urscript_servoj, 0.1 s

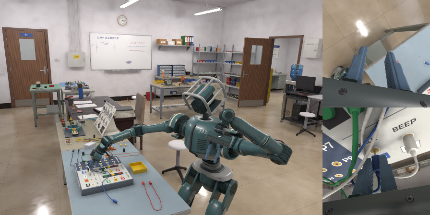R joints 63 57 -62 76 -130 67 -130, 612 -477 79, 49 -27 -83, 50 86 1, 12. L joints 131 73 -87 116 -78 104 -102, 389 330 376, 44 0 -90, 50 -83 25, 30. Torso joints 351. Base. Camera 1217 936 846, -64 -74 -23, -76 65 2
servoj([1.0951, 1.0014, -1.0786, 1.3299, -2.2644, 1.1767, -2.2642]) # right
rq_move(228) # right
servoj([2.2815, 1.2770, -1.5110, 2.0235, -1.3642, 1.8068, -1.7785]) # left
rq_move(186) # left
set_torso([0.351])
set_base([0.000, 0.000, 0.0000])

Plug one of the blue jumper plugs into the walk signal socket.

servoj([1.0848, 0.9958, -1.0829, 1.3180, -2.2660, 1.1611, -2.2644]) # right
rq_move(255) # right
servoj([2.2805, 1.2747, -1.5121, 2.0222, -1.3650, 1.8064, -1.7782]) # left
